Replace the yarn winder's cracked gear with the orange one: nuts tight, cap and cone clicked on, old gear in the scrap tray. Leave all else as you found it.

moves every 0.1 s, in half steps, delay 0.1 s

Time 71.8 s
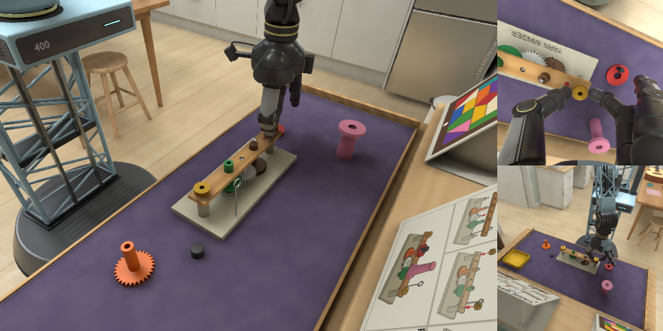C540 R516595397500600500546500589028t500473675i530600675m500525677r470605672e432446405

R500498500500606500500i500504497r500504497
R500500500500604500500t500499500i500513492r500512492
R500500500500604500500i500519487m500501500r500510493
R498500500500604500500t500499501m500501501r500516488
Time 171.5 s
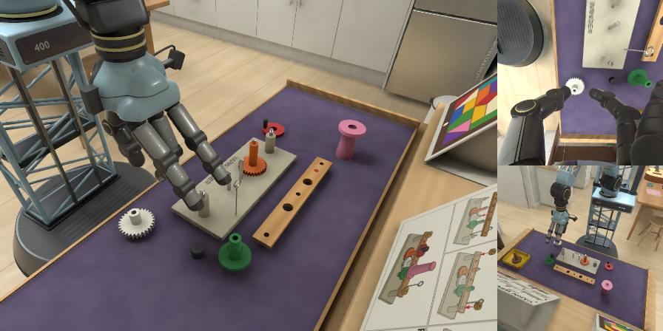C540 R462586348501600500583499444031t500471676i530625657m500526678r470624657e408431408

R465556474
R483544487
R495526497
hold
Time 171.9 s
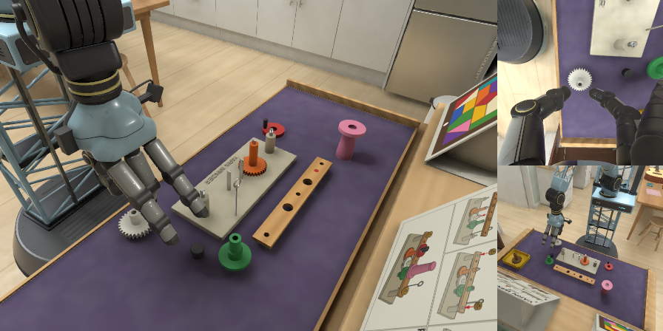C540 R456596343500600500583500444031t500471676i530625657m500526678r470624657e408436400

R500500500
hold
hold
hold
R500512500t500501500
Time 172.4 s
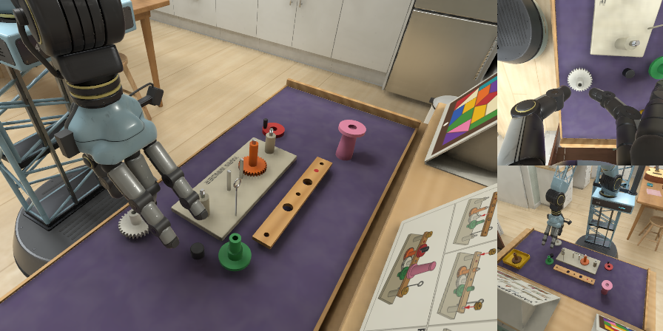C540 R456596343500600500583500444031t500471676i530625657m500526678r470624657e409437399

R500526500t500504499i500499501m500495499r500499501
R500540500t500501500i500500499m500499500r500501499
R500542502t500502499i500500499m500497499r500501500
R500536502t500506499i500498502m500492498r500496504
